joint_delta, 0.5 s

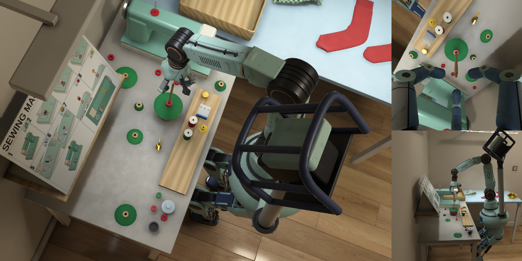R joints 13 -3 115 3 58 -26, 353 -78 257, 1 0 -100, 98 21 1, 47, tips 0 -32 133, 27 16 133, -27 15 132. Torso joints 227. Base. Camera 233 579 1637, -1 -36 -93, -93 -35 14

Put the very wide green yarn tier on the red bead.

R542631364507508449500t500500500i500500500m500500500 B500500500
